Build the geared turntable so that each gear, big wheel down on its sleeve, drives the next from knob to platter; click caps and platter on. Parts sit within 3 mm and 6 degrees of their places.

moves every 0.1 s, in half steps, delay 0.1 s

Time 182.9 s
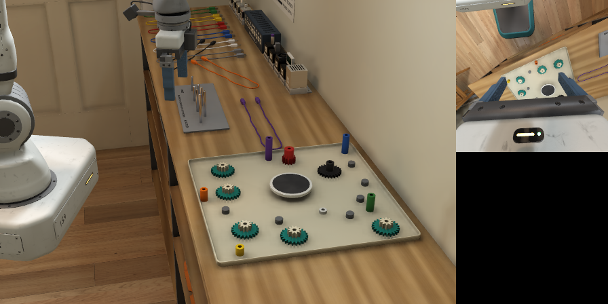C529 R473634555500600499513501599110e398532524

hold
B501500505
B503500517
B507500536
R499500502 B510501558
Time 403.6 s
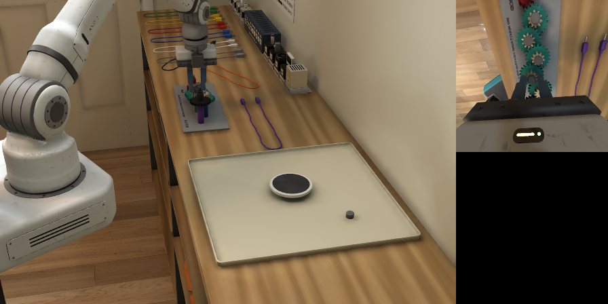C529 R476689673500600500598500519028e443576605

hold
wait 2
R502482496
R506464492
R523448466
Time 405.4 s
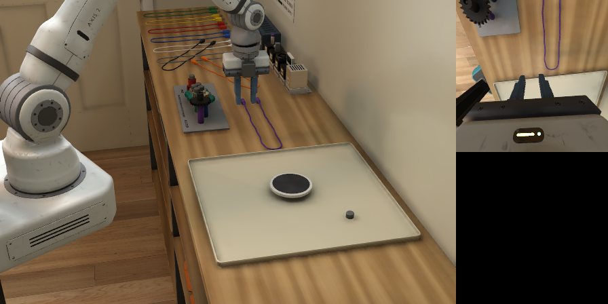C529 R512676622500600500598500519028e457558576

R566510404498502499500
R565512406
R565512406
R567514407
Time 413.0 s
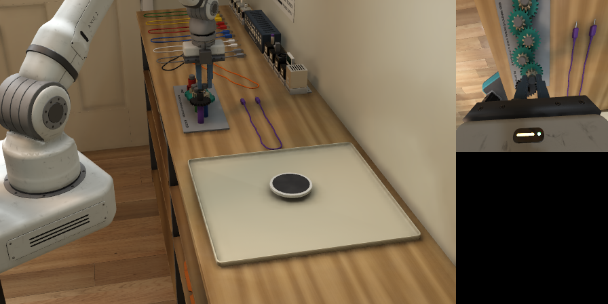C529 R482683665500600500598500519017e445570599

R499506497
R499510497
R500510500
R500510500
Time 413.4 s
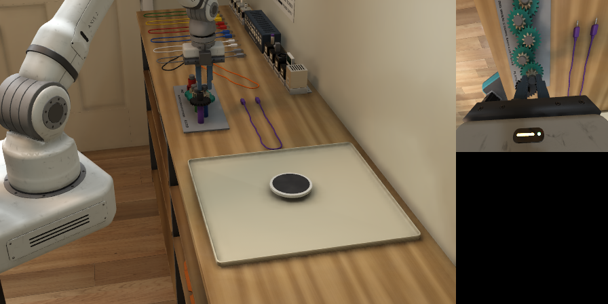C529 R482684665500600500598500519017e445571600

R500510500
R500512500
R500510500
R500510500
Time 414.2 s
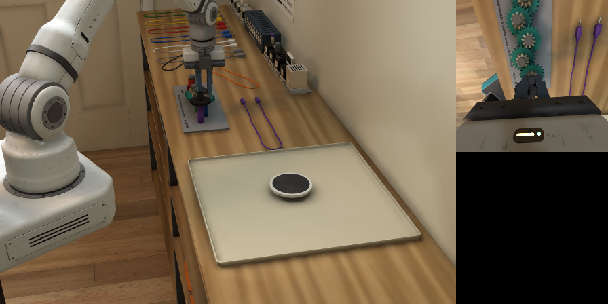C529 R482687665500600501598500519017e446572600

hold
R501506498
R501498498
hold
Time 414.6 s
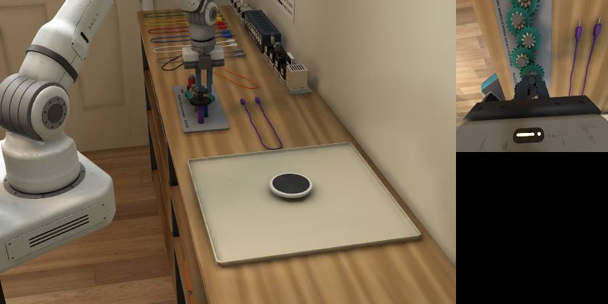C529 R482687665500600500598500519017e445572601

R501496498
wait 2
R501496498500500500515
R501496498500500500511
hold
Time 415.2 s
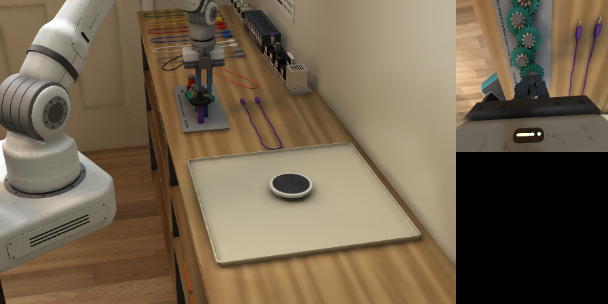C529 R482687665500600500598500519017e445572600

hold
hold
hold
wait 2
R501484498
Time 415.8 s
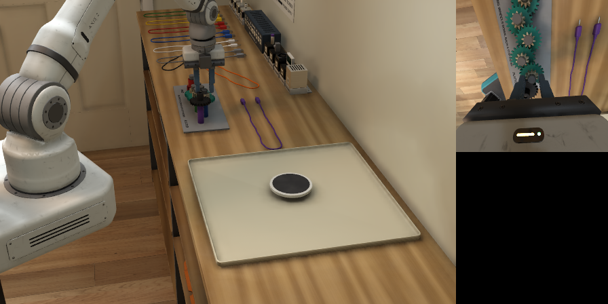C529 R482686665500600500598500519028e445572600

R504466491500500500540
R518454466500500500540
R535454437500500500540
R548464416500500500540
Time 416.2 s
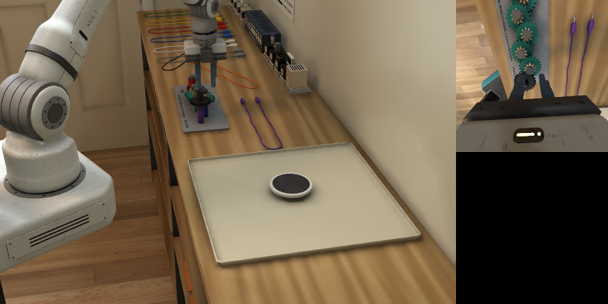C529 R484680661500600500598500519034e445568597

R555478406500500500540
R556492402500500500540
R557500400500502500540
R557504400498502499540
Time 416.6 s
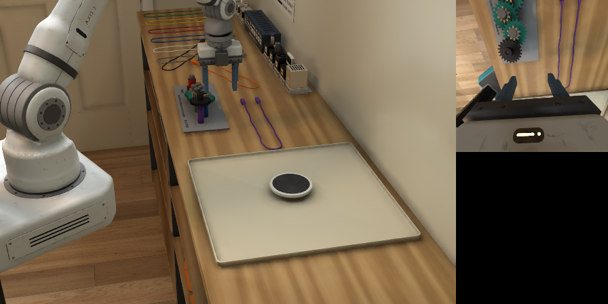C529 R495676642500600501598500519070e449560586

R557508400498500499536
R556512402
R554514401
R554514401498502499500
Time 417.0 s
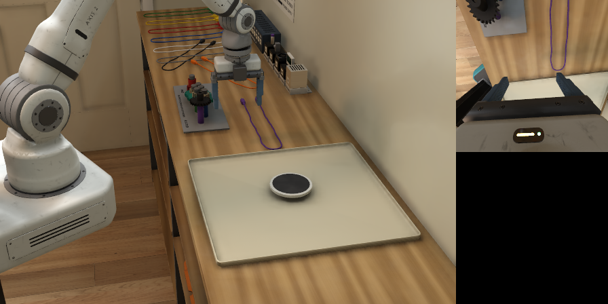C529 R506678621500600500598500518106e455557576

R556518402
R556522402
R556524402
R554524403
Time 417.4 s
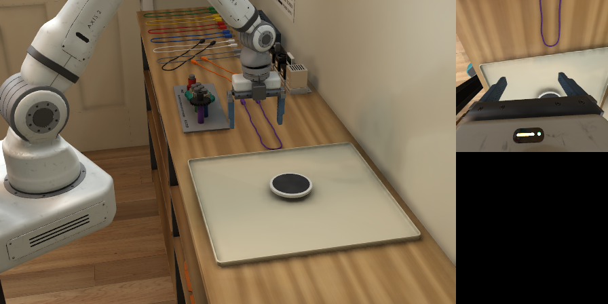C529 R518682601500600500598500518110e462557567

R554526403500502500500
R553532405
R553536405
R549538414
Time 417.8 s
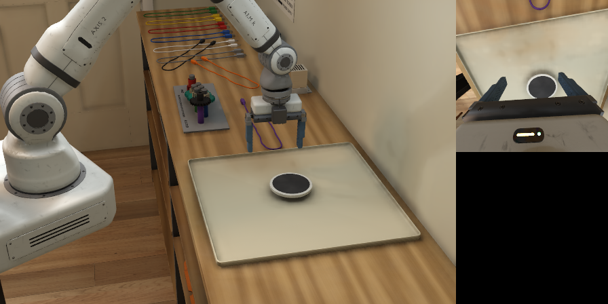C529 R528688582499600501599500517110e470560559

R542540426
R528536449
R516528472
R506514490
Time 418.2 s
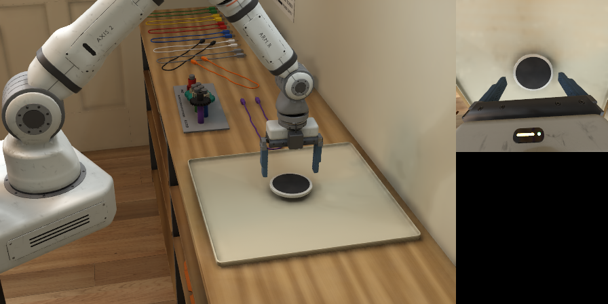C529 R536695569499600500599501517110e478565552

hold
hold
hold
R499512502
R499526502
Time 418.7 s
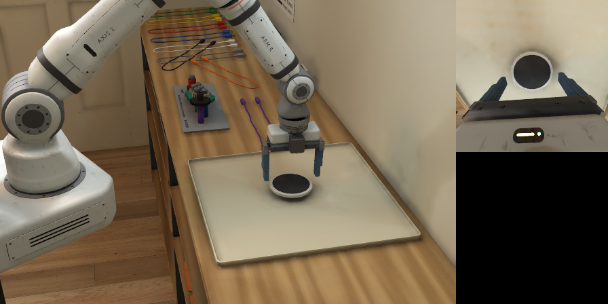C529 R536696568500600500599500517110e479566552

R501538503
R501538503
R499530502
R500518500
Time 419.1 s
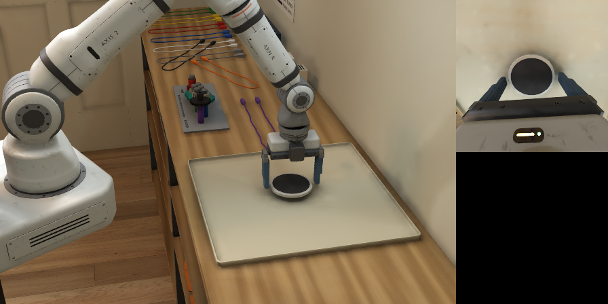C529 R536703569500600500599500517110e482571553

R500508500
hold
hold
R500500500498500499480
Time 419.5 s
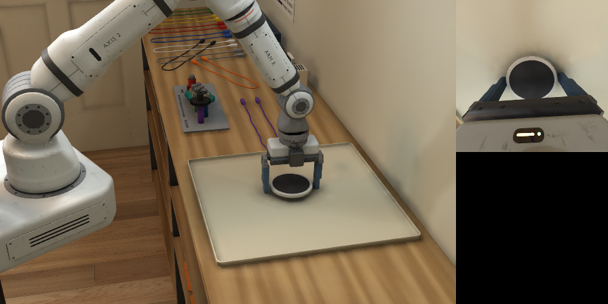C529 R536706569500600500599500517110e484572553

hold
R500500500500500500500
hold
hold
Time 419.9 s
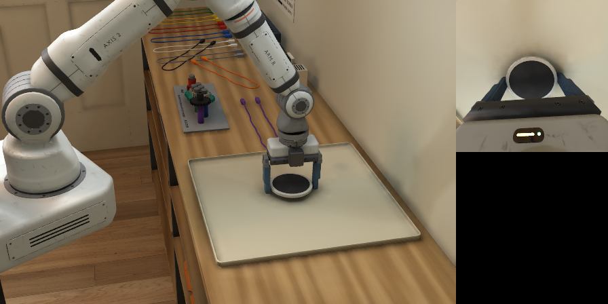C529 R536706569500600500599500517099e484572553

hold
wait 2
R497482503
R490466513
R475450539
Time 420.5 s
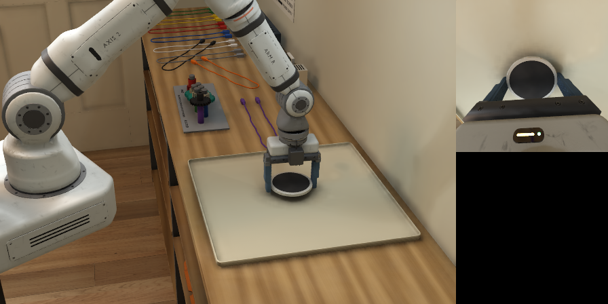C529 R536704569500600500599500517098e483572553

R458446565
R446446583
R441450590
R438456591
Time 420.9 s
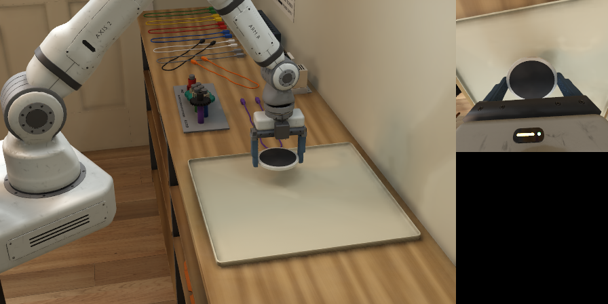C529 R527693582500600499599500517098e474564558

R437460593502498501500
R437462593
R437464593
R436468595
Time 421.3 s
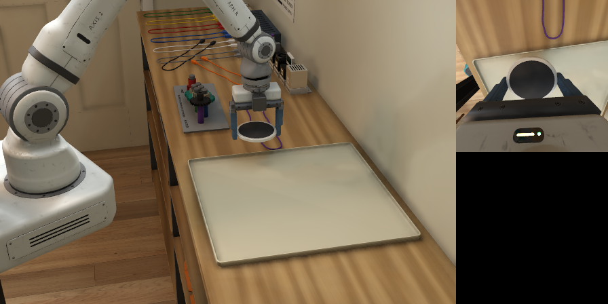C529 R516686599501600500598499517098e464558566

R438470596
R438472596
R436474597
R436476597500498500500
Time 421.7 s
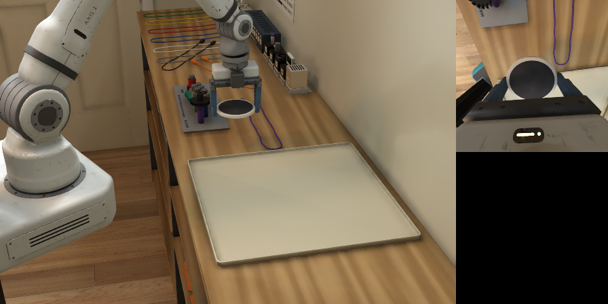C529 R502679621501600500598499517098e455556574

R436480597
R436484597501498503500
R436490597
R438502591
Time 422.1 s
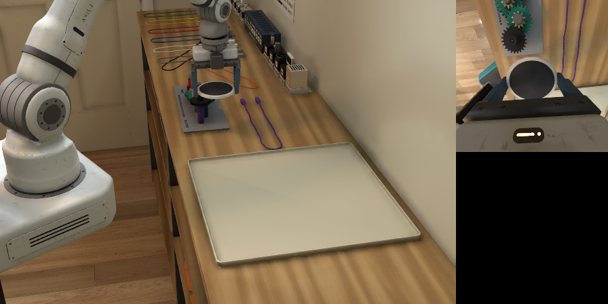C529 R491676638501600499598500518098e447557583

R444514581
R464522554
R482524527
R494516508
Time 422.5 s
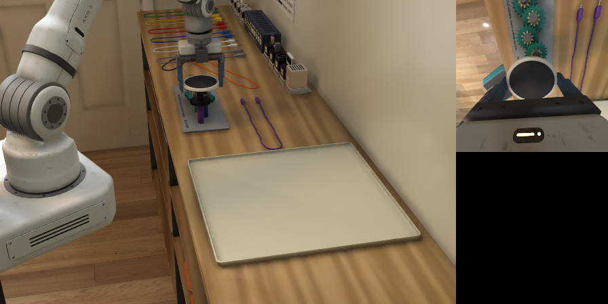C529 R480678655500600499598500519098e443562592

hold
hold
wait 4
R499502497
R498506499
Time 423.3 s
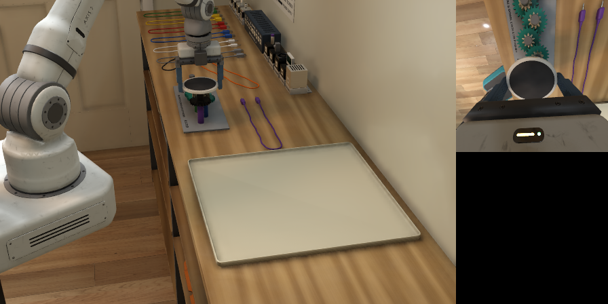C529 R479680655500600500598500519098e443563593

R498508499
R500510500
R500510500
R500508500
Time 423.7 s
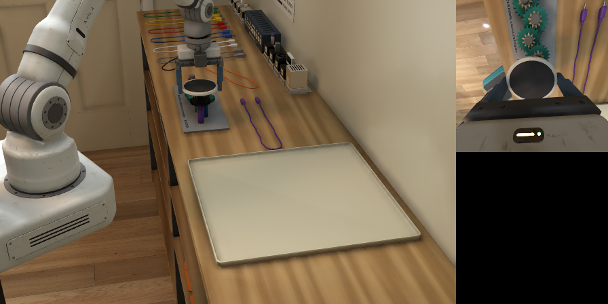C529 R479682655500600500598500519098e443563594

R500504500
hold
hold
hold
R500502500
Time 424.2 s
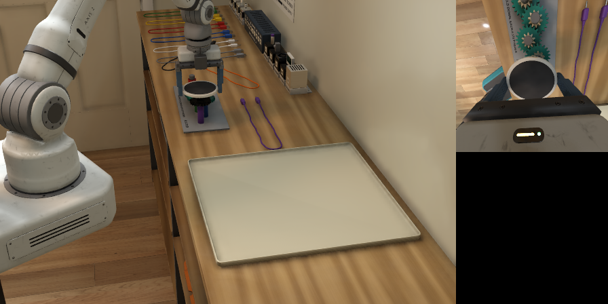C529 R479683655500600500598500519098e444564594

R500504500
R500506500
R500508500
R501508498
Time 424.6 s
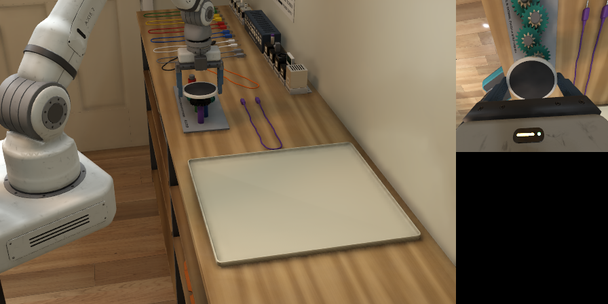C529 R479684655500600500598500519098e444564594

R501508498
R501508498
R500508500
R500508500
R500510500
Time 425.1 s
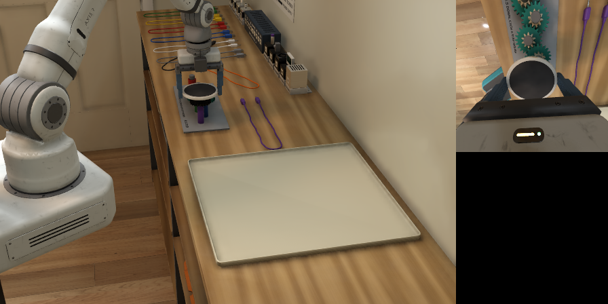C529 R479684655500600500598500519098e444565595

R501512498
hold
R501514498
R501514498497500501500
R502500501500500500500
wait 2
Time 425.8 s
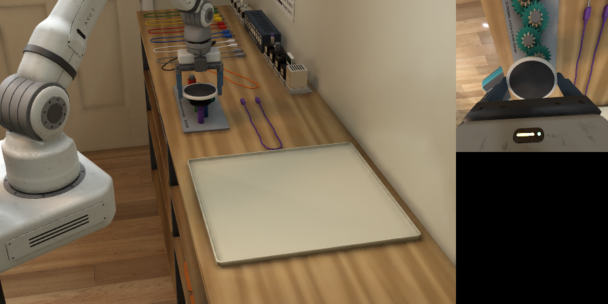C529 R479684655500600500598500519098e444565595

hold
hold
R502502501500500500514
hold
hold
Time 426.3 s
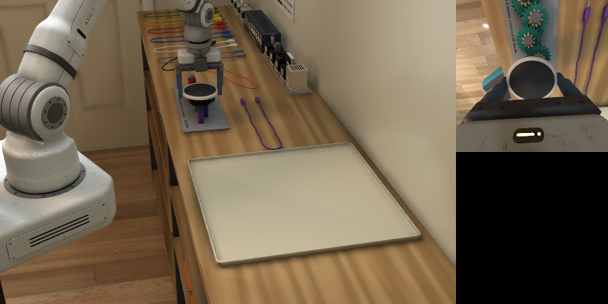C529 R479684655500600500598500519100e444565595

hold
R498498499
hold
hold
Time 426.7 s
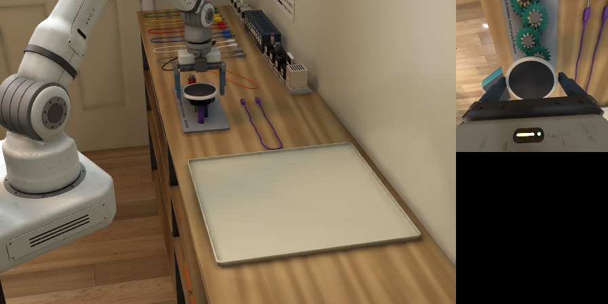C529 R479685655500600500598500519110e444565595

R500482500
R499462497
R495432491
R489414480
R480412466
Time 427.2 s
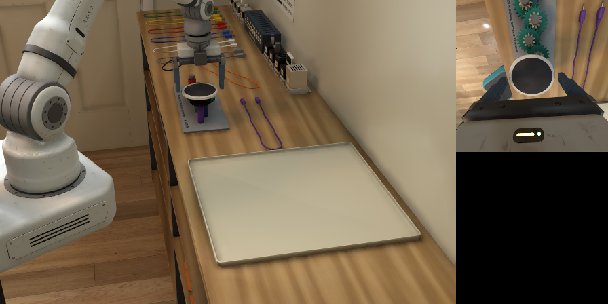C529 R479678655500600500598500519110e442561592

R474426454
R476450459
R485470474
R494488489
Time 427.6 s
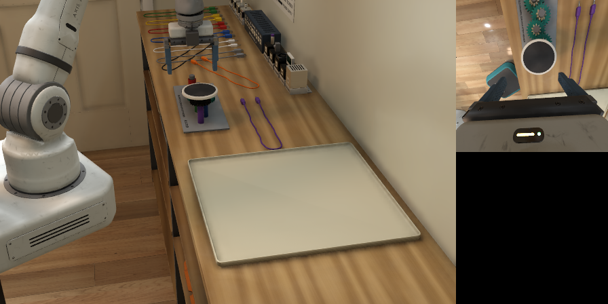C529 R474663647500600501598500519110e436551581

R497496497
hold
hold
hold
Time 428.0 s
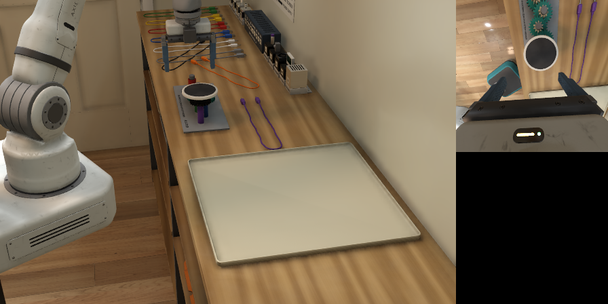C529 R473661646500600500598500519110e435549580

hold
hold
hold
hold
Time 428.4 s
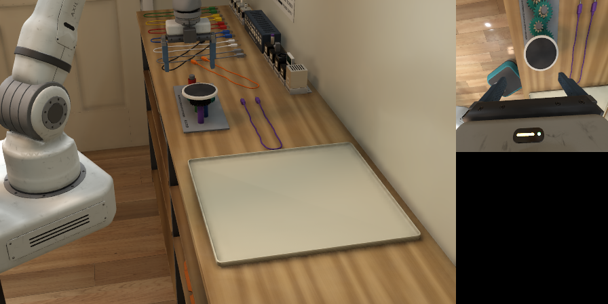C529 R473661646500600500598500519110e435550580

hold
hold
hold
hold
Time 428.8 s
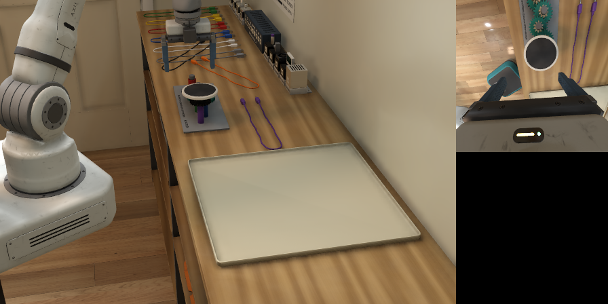C529 R473661646500600500598500519110e435550580

done
